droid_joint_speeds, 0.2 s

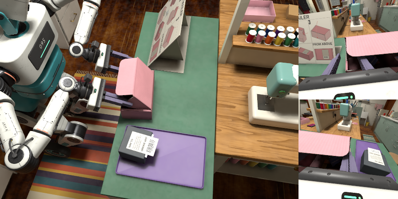R joints 85 51 -86 135 -156 80 83, 547 -153 126, 90 9 -43, 9 -100 -2, 2. L joints 117 8 -114 120 -132 94 126, 524 35 126, 90 12 -42, 15 -99 2, 66. Torso joints 216. Base. Camera 737 -615 1016, -11 48 -87, 98 18 -2

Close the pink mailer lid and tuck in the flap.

[0.00, 0.00, 0.00, 0.00, 0.00, 0.00, 0.00, 1.00, 0.02, 0.02, 0.04, 0.06, 0.05, 0.02, -0.01, 0.49, 0.000, 0.000, 0.000, 0.00]
